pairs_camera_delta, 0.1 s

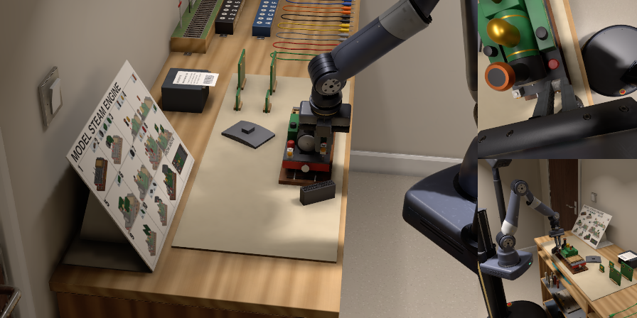R 193 -30 1818, 5 65 76, 99 7 -13, 13. Base. Camera 1904, 0 -84 -54

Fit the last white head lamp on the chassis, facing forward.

position x=+0 y=+3 z=+2 rotation rx=+0.0 ry=-0.1 rz=+0.1 grip=-13 | base forward=+0 left=+0 turn_left=+0.0
